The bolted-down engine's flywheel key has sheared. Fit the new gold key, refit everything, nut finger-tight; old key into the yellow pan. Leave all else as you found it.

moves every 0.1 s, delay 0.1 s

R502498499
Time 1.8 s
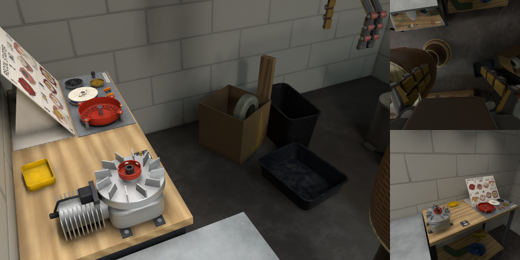C536 R590588472500600501463499593132e647459407

B500497503
B500490512
B501481524
B502472535
B502463545
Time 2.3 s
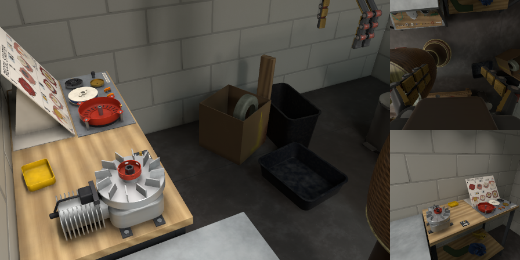C536 R585588472499600501458499591132e645459411

B502456553
R500500502 B503451559
B504448563
B504446565
B504446565
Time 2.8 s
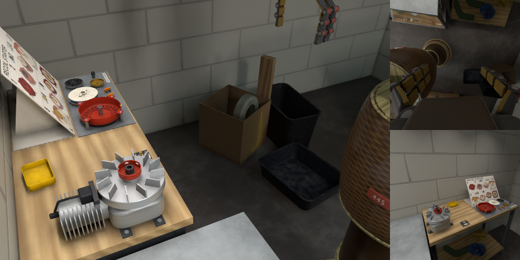C536 R560588478500600501440499580132e632459429

B504449562
B503454557
B502460549
B502467540
B501475529
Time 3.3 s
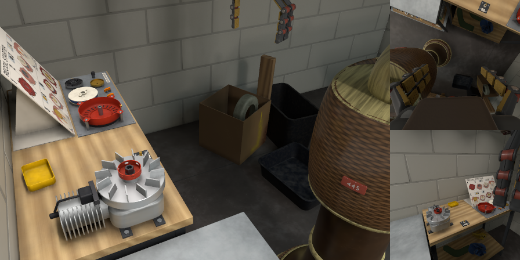C536 R534588478500600500424500565132e615459445

B500485517
B500494507
R503498500 B498495507
B495490514
B491484523
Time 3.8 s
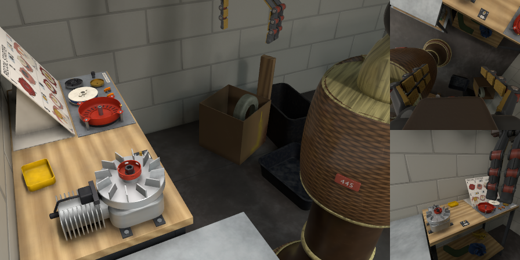C536 R528588476499600501421499561132e610459449

B488477531
B485471539
B483467546
B481463551
B480460555
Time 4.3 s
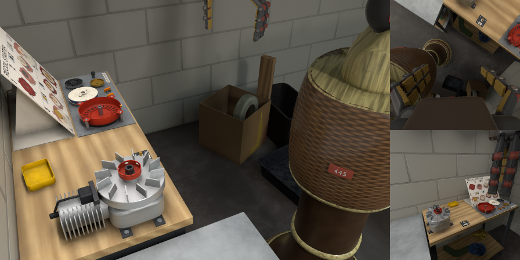C536 R518588478499600500413499549132e603459461

B479458557
B479457557
B479458556
B480460554
B482464550
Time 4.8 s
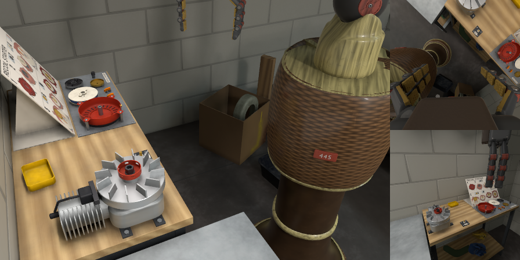C536 R502588478499600500405499530132e589459479

B484468544
B486473537
B489478529
B492484520
B495491511
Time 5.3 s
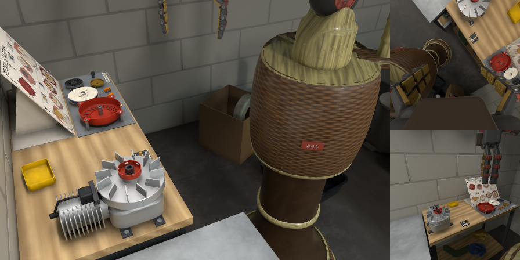C536 R493588476499600500401499516132e578459490

B497497506
B494496510
B487492519
B479487530
B472482540
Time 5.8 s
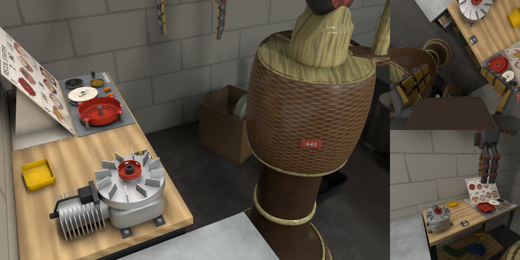C536 R492588474499600501401499511132e575459494

B467477549
B462474556
B459472561
B458471563
B458471563
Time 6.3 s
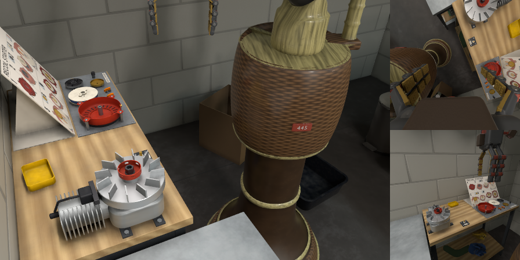C536 R487588478499600500400499491132e566459512

B459471561
B461473558
B464476552
B470480544
B476484535
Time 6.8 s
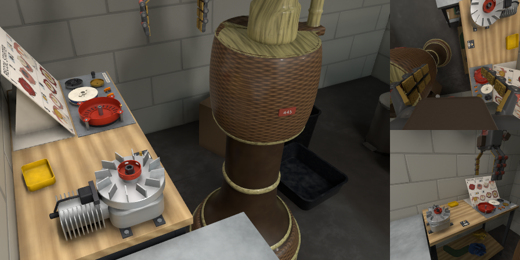C536 R481588480499600500405499470132e551459529

B483489524
B491494513
B495498507
B489500513
B478499527
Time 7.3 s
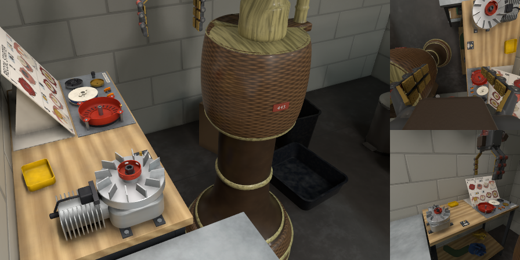C536 R480588479499600500407499463132e545459536

B467498541
B457497553
B449496563
B443495570
B441495573
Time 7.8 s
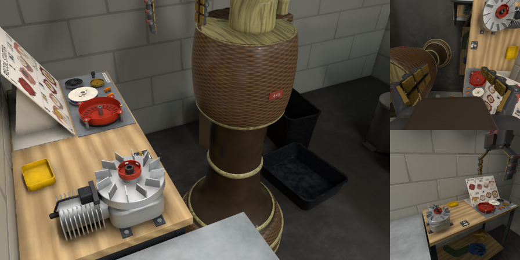C536 R483588488499600500416499446132e538459552

B441495573
B443495569
B449495563
B457496553
B466498541
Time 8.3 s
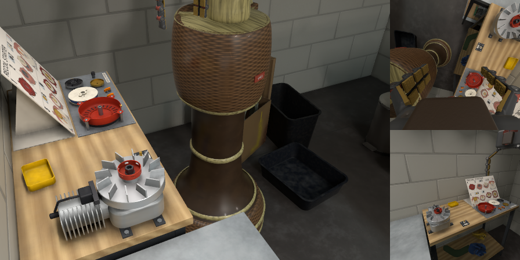C536 R486588499499600499432499427132e522459575

B477499528
B489499513
hold
hold
hold
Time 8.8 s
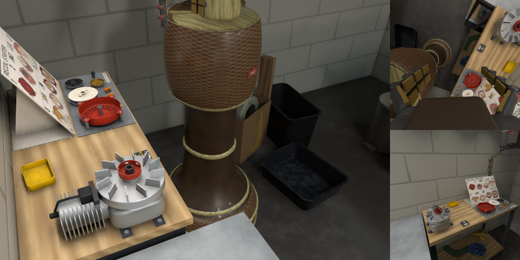C536 R486588502500600499437499422132e515459582

hold
hold
R499499503
R500504502e500505500
R500511501e500513500
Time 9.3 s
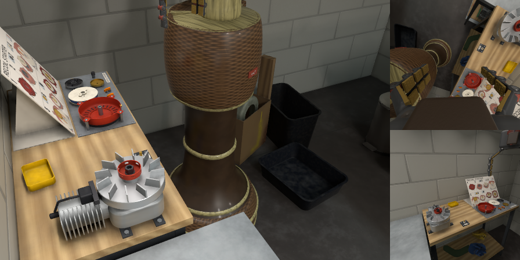C536 R486588502500600499437499422132e515459582

R500518501e500519500
R500522501e499521498
R500524502e499521497
R499521502e500521499
R499520502e500521500
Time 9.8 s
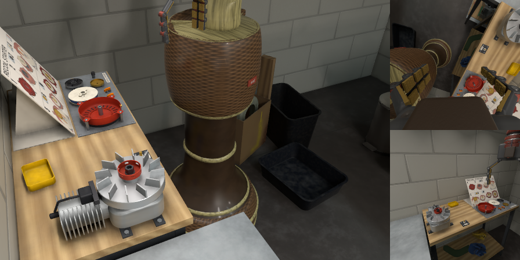C536 R486600502500600500437500422132e514468581

R500519501e500521500
R500518501e500521501
R500518501e500521501
R500519502e500521501
R500520502e500521500
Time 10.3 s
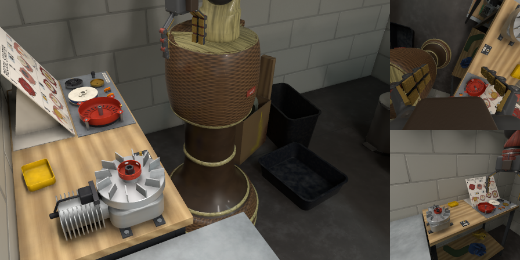C536 R486611502500600500437499422132e514480581

R500519502e500521500
R500516502e501520502
R500510501e501517504
R500504501e501509502
hold
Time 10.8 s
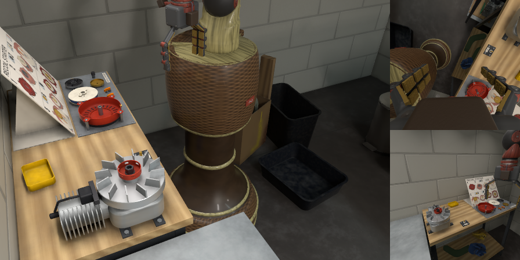C536 R486620502500600499437499422132e515490582

hold
hold
R499499502
R499498501500501500500
R497499495500505500500
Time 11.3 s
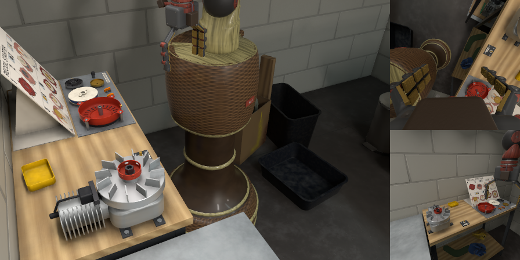C536 R486620502500600500437499422132e515491582

R495500487500509500500
R491500475500517500500
R488500465500523500500
R486501458500527500500
R485501455499530500500
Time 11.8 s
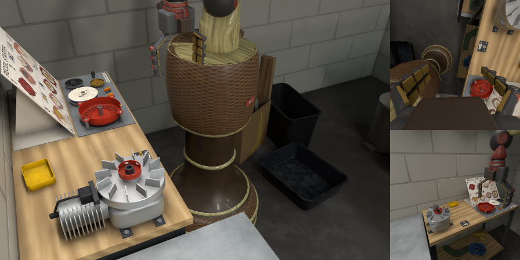C536 R482621489500600500417500444132e511492572

R484500455499531500500
R484500456499531501500
R484500456499531501500
R485500455499531501500
R484500454499531500500
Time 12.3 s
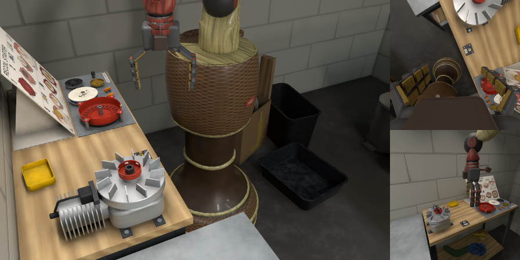C536 R474622463500600501400500500132e504499550

R484500454499530500500
R484500455499530501500
R485500455499531501500
R485499455499531501500
R484500455499530501500
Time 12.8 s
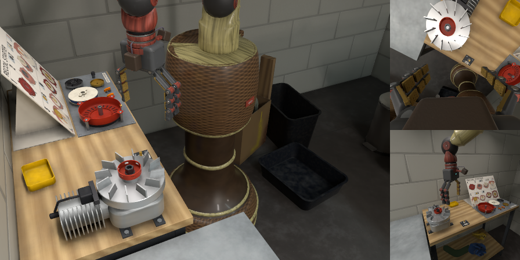C536 R466623437500600501417499556132e497510530

R485500458498528501500
R486500462498526500500
R490498472499519500500
R493498483499512500500
R497498493499506501500
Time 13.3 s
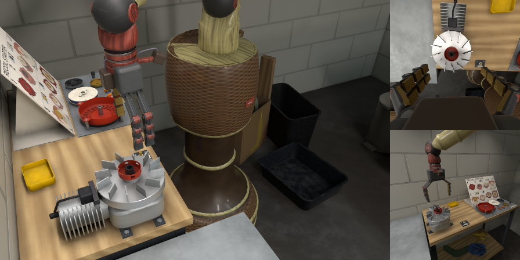C536 R459623417501600501450499587132e491524513

hold
hold
R500498502499500500500
hold
R499498501
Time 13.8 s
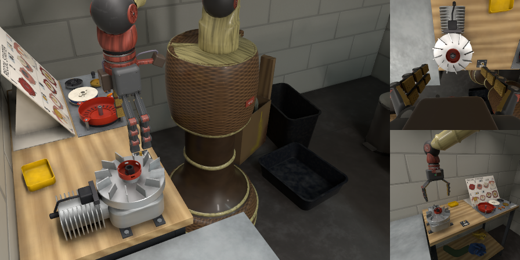C536 R459623416500600500454500589132e491525512

hold
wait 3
R500498502
R500497503
R500496503
hold
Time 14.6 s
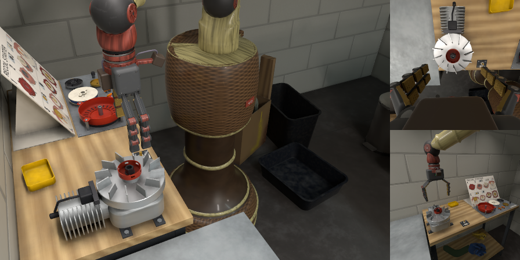C536 R459623416500600500454500589132e491525512

R500498502
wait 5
R500498502
R500498502500501500460
R499500502500505500460
R499502501500511500460
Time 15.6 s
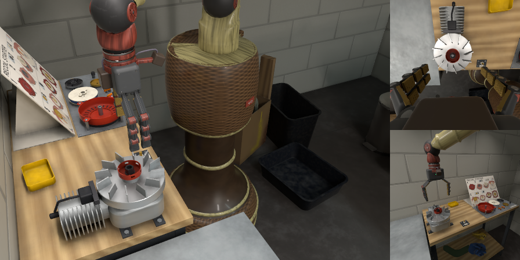C536 R459623416500600500455500589132e491525512

R498504500500521500500
R498506500500529500500
R498507500500533500460
R497508500500536500460
R497509500499538501460
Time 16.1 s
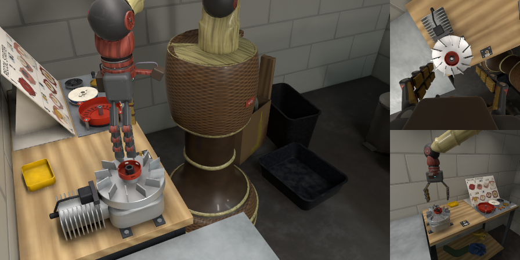C536 R458627415500600501502499600108e490527511

R497509500500538501460
R498508500500538500460
R497508499500538500460
R497509499500538501460
R497509500500538501464
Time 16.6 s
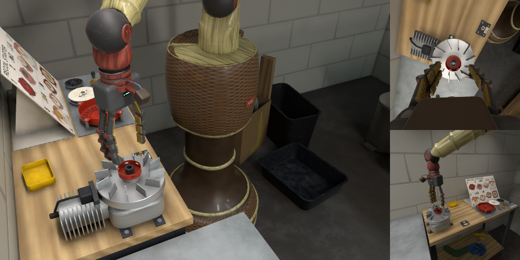C536 R456632414500600501568499573072e489530509

R498509500499538500500
R497508500499537500500
R497507500500535500500
R497506500500532501500
R498505500500524501500
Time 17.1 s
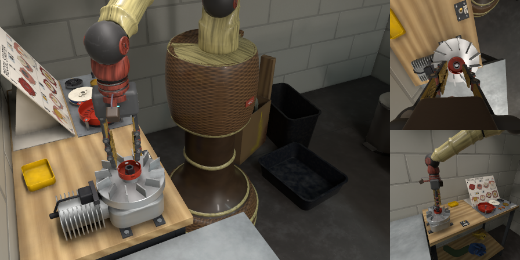C536 R454638413501600500599499513041e487533507

R500503501500516500500
R500500502500508500500
hold
R500498502
hold
hold
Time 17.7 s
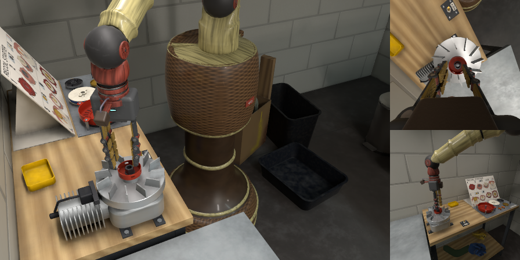C536 R454640413500600500600500492041e487534506

R499502501
R499505502
R499506502
R500504502
R500504502
R500503501
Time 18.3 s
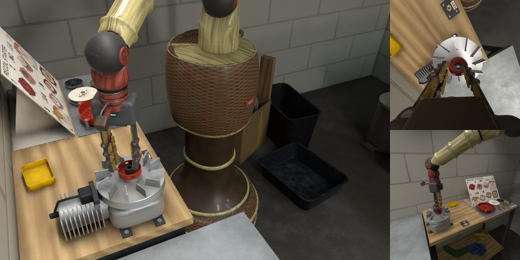C536 R454643413500600501600500492041e487536505

R500501501
hold
hold
R500498502
R500498502499500500481
hold
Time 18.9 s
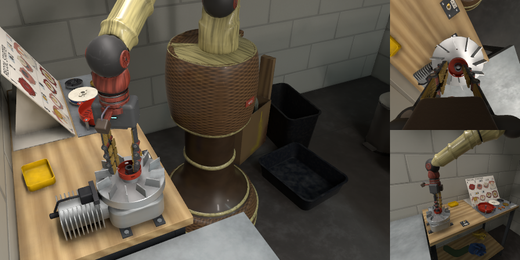C536 R454644413500600500600500492041e487536505

hold
hold
hold
hold
hold
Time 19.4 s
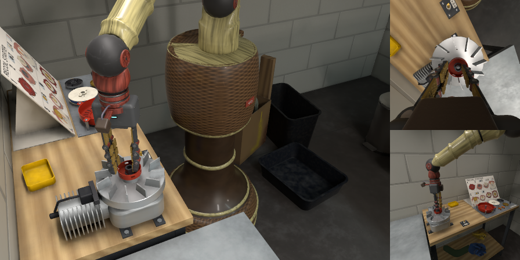C536 R454644413500600500600500492037e487536505

hold
hold
hold
hold
hold
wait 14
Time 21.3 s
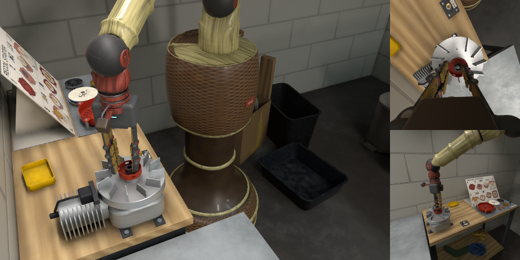C536 R454644413500600500600500492035e487536505

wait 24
R499498501500499500500
R499498501500494500500
R499498500500487500500
R500498500500478500500
R500498499500469500500
R501498498499457500500
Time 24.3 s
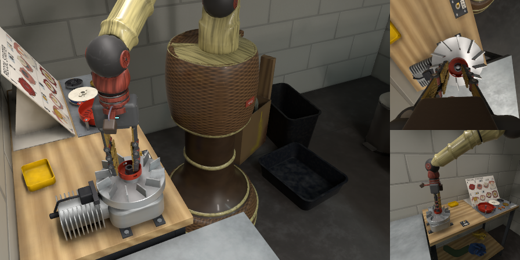C536 R454644412500600500599500516035e487536505

R501498498499448499500
R502498498499444499500
R503498498499443499500
R504498499500443499500
R504498500500443499500
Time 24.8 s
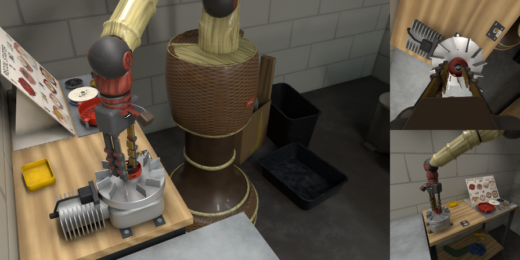C536 R455644411499600500542500591035e487537504

R504498501500444498500
R504498502500444498500
R504498503500443499500
R504498504500443499500
R504498505500444499500
